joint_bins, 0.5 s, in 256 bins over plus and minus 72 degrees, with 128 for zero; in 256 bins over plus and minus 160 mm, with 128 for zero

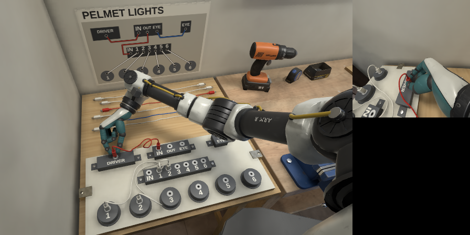R joints 27 36 62 92 -87 -23, 475 -320 69, -29 71 -65, 91 41 4, 0, tips 15 38 124, 16 59 125, 7 44 65, -10 42 58, -22 41 52. Torso joints 455. Base. Camera 222 30 677, 11 -66 -74, -98 -21 4

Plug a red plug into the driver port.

128 128 126 128 128 126 0 129 131 126 129 124 125 128 129 127 127 129 127 128 128 128 128 128 128 128
